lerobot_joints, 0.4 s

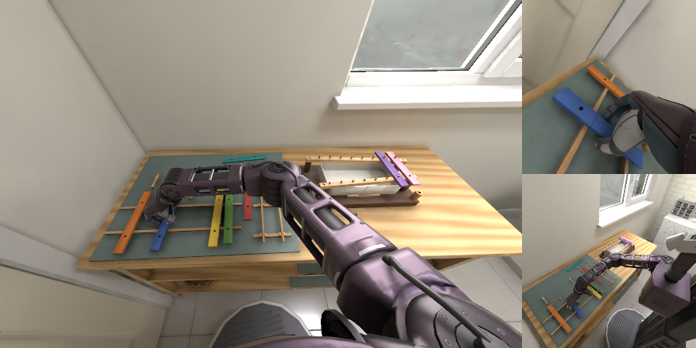R joints 73 -3 -92 72 74 -46 0, 463 224 32, 0 0 -100, 23 97 0, 33, tips 12 16 105, 20 62 105, 5 62 105, -8 34 55, -18 33 50. Torso joints 608. Base. Head -13 47. Camera 129 -18 549, 66 -15 -73, -22 -97 0
{"j1.pos": 72.9, "j2.pos": -2.8, "j3.pos": -92.4, "j4.pos": 72.1, "j5.pos": 74.2, "j6.pos": -46.2, "j7.pos": -0.3, "grip.pos": 41, "thumb_x.pos": 12.4, "thumb_y.pos": 16.4, "thumb_z.pos": 104.6, "index_x.pos": 19.9, "index_y.pos": 61.9, "index_z.pos": 105.0, "middle_x.pos": 5.0, "middle_y.pos": 61.6, "middle_z.pos": 104.9, "ring_x.pos": -8.0, "ring_y.pos": 33.6, "ring_z.pos": 55.1, "little_x.pos": -17.7, "little_y.pos": 32.8, "little_z.pos": 50.1, "t1.pos": 608.3, "forward.pos": 0.0, "left.pos": 0.0, "turn_left.pos": 0.0, "pan.pos": -12.9, "tilt.pos": 47.2}

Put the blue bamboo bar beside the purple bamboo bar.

{"j1.pos": 72.8, "j2.pos": -2.8, "j3.pos": -92.5, "j4.pos": 72.2, "j5.pos": 74.1, "j6.pos": -46.2, "j7.pos": -0.2, "grip.pos": 24, "thumb_x.pos": 12.5, "thumb_y.pos": 25.2, "thumb_z.pos": 104.6, "index_x.pos": 19.9, "index_y.pos": 55.1, "index_z.pos": 105.0, "middle_x.pos": 4.9, "middle_y.pos": 54.9, "middle_z.pos": 105.0, "ring_x.pos": -8.1, "ring_y.pos": 34.2, "ring_z.pos": 54.5, "little_x.pos": -17.5, "little_y.pos": 32.8, "little_z.pos": 50.2, "t1.pos": 608.3, "forward.pos": 0.0, "left.pos": -0.1, "turn_left.pos": 0.0, "pan.pos": -12.9, "tilt.pos": 47.2}
